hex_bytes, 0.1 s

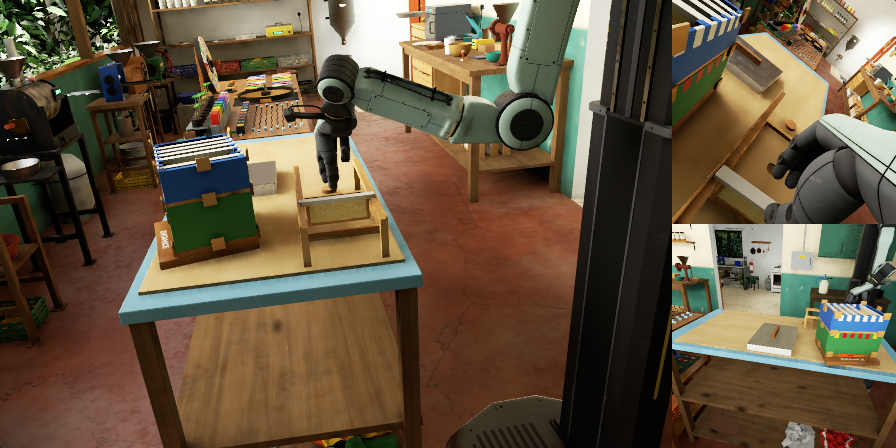R -43 390 1134, 0 100 0, -12 0 99, 28, tips 19 32 149, 31 79 150, 8 80 149, -13 49 79. Base. Camera 1403, -3 40 91, 100 8 0

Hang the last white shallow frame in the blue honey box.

7F37FF81380180880ABFC800800800800800800800800800800800800800800800
